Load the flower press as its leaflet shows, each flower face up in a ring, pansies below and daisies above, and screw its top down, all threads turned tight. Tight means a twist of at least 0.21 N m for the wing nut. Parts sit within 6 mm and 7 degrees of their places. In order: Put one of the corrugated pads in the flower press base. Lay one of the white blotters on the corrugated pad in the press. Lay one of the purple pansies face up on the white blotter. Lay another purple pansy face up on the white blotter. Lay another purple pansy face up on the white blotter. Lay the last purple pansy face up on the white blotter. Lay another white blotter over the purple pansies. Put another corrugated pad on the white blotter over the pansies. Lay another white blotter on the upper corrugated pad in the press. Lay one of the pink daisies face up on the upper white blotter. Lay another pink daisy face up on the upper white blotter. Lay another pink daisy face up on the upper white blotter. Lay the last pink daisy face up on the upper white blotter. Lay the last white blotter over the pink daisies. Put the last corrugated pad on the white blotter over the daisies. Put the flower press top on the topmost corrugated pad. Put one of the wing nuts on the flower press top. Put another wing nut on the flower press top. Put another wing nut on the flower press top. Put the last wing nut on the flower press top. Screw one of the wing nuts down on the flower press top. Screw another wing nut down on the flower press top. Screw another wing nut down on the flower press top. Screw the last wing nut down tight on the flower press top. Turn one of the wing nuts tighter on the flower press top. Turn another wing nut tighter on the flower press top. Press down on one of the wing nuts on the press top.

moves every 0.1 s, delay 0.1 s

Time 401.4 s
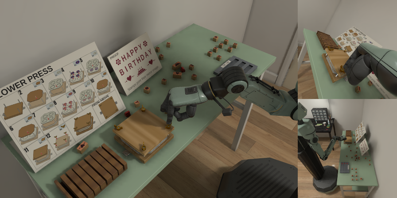C544 R517683409464593498407464500000t528553596i523557649m508553589r487548580e639684429

R498500507499485501500
R498500506500485500500
R498501506500485500500
R497501506500484500500
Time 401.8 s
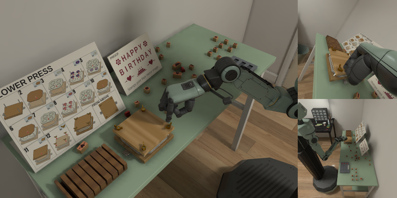C544 R517683411465593488410463476000t528553596i523557649m508553589r487548580e637684431

R497500507499484500500
R497500507499485500500
R498502505500487501500
R499507502
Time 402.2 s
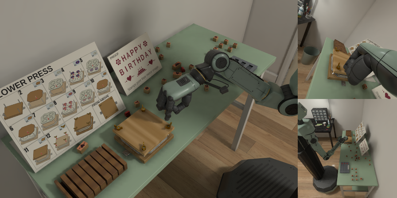C544 R516684413467592480418462458000t528553596i523557649m508553589r487548580e632683433

R500511500
R500511499
R501508499
R504504499
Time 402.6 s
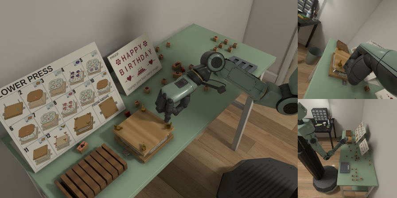C544 R515688414468592478420462453000t528553596i523557649m508553589r487548580e633683434

R506501498
R507500496
R508500495
R508499495
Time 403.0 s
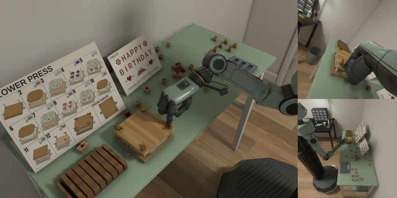C544 R518689413468592479420461454000t528553596i523557649m508553589r487548580e636684433

R507499495
R506500496
hold
R504500495i501497499
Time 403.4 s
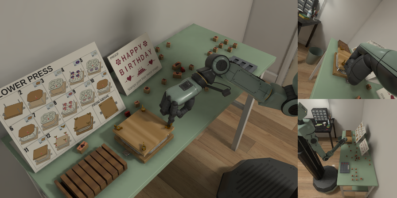C544 R519689412468592479420461454000t528553596i523560650m508553589r487548580e637684433

Ri501496499
Ri501496499
R505500493500498499500i501495498
R505500491
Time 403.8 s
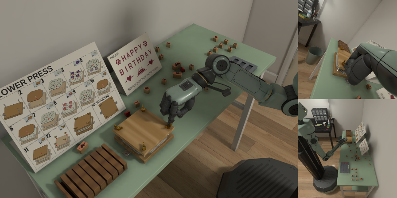C544 R519688412468592479420461454000t528553596i523560650m508553589r487548580e637684433

R505500490i501494498
R507500489i501496499
R507500490499498500500
R507500490i501495498
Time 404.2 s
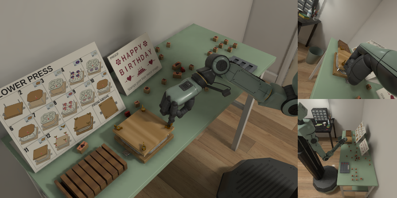C544 R519688412468592480420462454000t528553596i523559649m508553589r487548580e637684433

Ri501494498
Ri501493498
R503500492
R498500499i501492497
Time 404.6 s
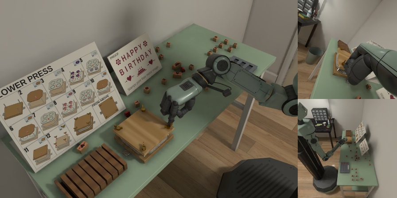C544 R519688412467592479420461454000t528553596i523559650m508553589r487548580e637684433

R495498504
R495493506i501495498
R495487505
R497485504500498500500i500501500
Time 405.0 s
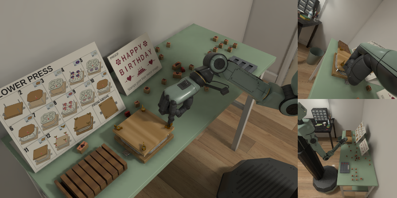C544 R518687413468592478421461453000t528552597i524555648m508553589r487548580e634684434

R495486504500495500500
R489489507500489500500i500502501
R482494511500485500500
R476497514500483500500i499502501
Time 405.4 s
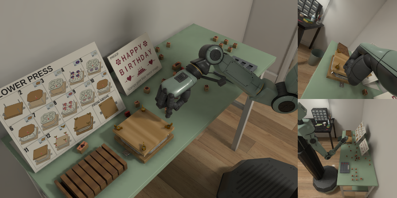C544 R514681416471592475427461444000t528552597i524556648m508553589r487548580e622680438

R473499516500483500500
R472500517500483500500
R472500517500483500500
R474500517500484500500
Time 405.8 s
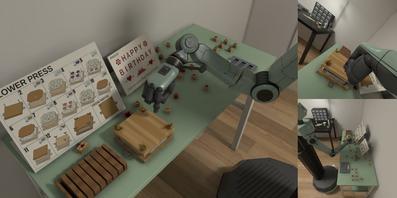C544 R504681422477592469442461429000t528553596i523557649m508553589r487548580e607674444

R476500516501486501500
R478500514501487501500
R480500513500487500500
R483500511500487500500
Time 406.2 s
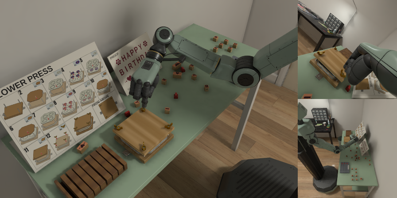C544 R493681428484592464460461417000t528553596i523558649m508553589r487548580e589661451

R487500509500488501500
R492502506500491501500
R497505502500495500500
R500506500
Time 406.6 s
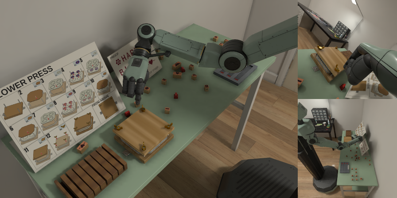C544 R487682432490592461476460412000t528553596i523558649m508553589r487548580e577647456

hold
hold
hold
R500500501
R501500502
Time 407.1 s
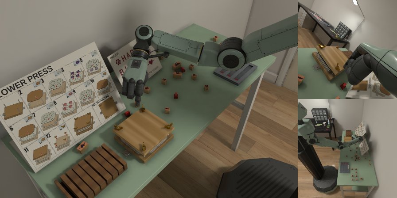C544 R487683432491592461477460411000t528553596i523558649m508553589r487548580e576646456

R501505501
R501511500
R500511499
R500509500
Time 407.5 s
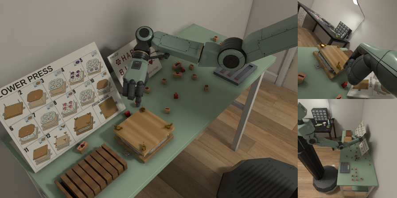C544 R488686432491592461477460411000t528553596i523558649m508553589r487548580e576647456

R502505502
R505502503
R508500503
R509499503
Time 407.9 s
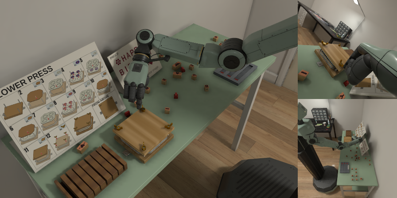C544 R489688433491592461477460411000t528553596i523558649m508553589r487548580e577648456

R509500502500499500500i500499500
R511500502i500498499
R510500501
Ri501493498
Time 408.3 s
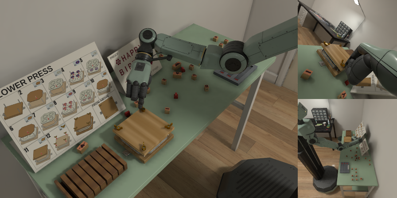C544 R491688434490592462477460411000t528553596i522565651m508553589r487548580e580651457

hold
Ri502491498
Ri502490497
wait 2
R508500499i502489497
R507500499i502487496
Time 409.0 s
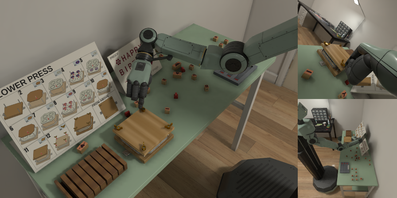C544 R491688434490592462477460411000t528553596i522565651m508553589r487548580e580651457

Ri502486495
Ri503484495
Ri503484494
Ri503485495
Ri503484495
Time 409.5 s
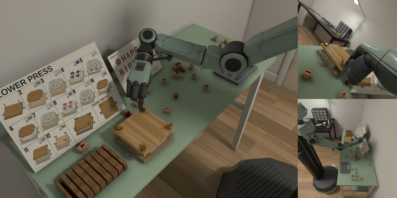C544 R491688434490592461477460411000t528553596i522563650m508553589r487548580e580650457

Ri503484494
R509501500i503481493
R510501501i503481493
hold
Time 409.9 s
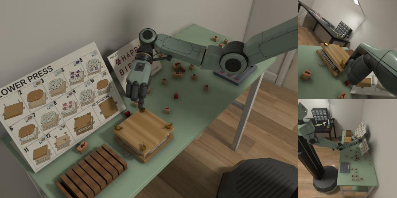C544 R490688434490592461477460411000t528553596i523560650m508553589r487548580e580650456

R510501502500499499500i503482492
hold
Ri503482493
Ri500483493
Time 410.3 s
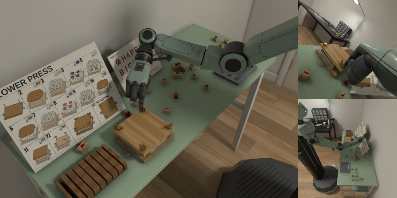C544 R490688433490592462477460411000t528553596i526558649m508553589r487548580e580650456

R511501503
R501501500i503483493
R494500497
R494494497i503484493
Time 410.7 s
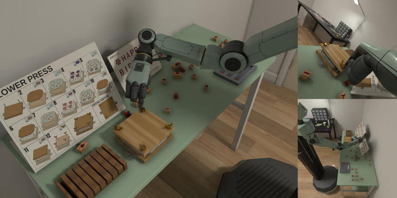C544 R489688433491592461477460411000t527552597i525553647m508553589r487548580e578648456

R496488498t500501500i502486493
R499480499i501491496
R503472499i500501500
R509464499i499506502
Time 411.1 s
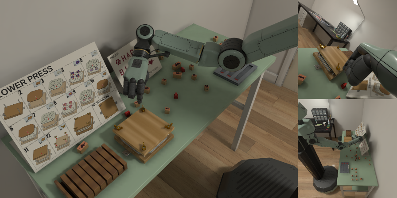C544 R488681432491592462478461411000t527551597i525549646m508553589r487548580e577647456

R515460499
R519463500i499502501
R521469499
R518476499i500502501
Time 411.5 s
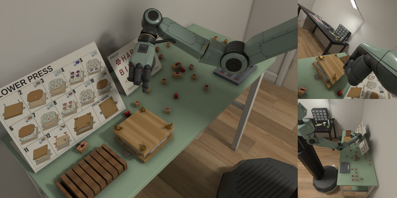C544 R496663432490592462478461411000t527552597i524555648m508553589r487548580e580651456

R514484500i500502501
R508491500
hold
hold
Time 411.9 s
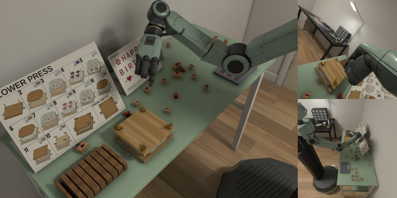C544 R500659432491592462478461411000t527553597i524557649m508553589r487548580e582652456

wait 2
Ri499501500
Rt499501509i499511503m499499505r500500501
Rt497492532i498526505m499503524r500498515
Rt494465550i498552503m497529549r498513545
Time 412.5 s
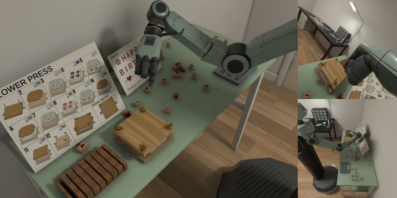C544 R500659432491592461478460411000t527553598i523558649m508553590r487548580e581652456

Rt493437541i502559498m498557552r497547563
Rt495443521i505546496m498567535r496575549
Rt498467503i506525495m500547512r499566521
Rt500488498m500523501
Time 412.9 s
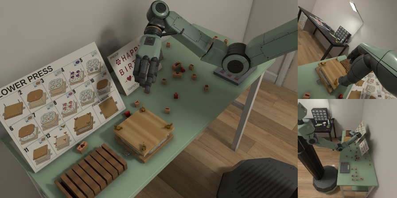C544 R500659432491592461478460411104t520493649i525620651m505612650r483603648e581652456

Rt500496499m500508500r501513498
hold
hold
hold
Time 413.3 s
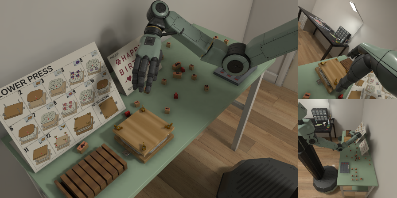C544 R500659432491592461478460411115t520487648i527621650m505626650r484625646e581652456

hold
hold
hold
hold
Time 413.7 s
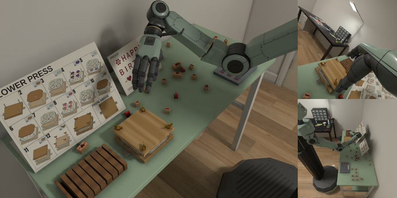C544 R500659432491592461478460411115t520487647i527621650m505626650r484626646e581652456

hold
hold
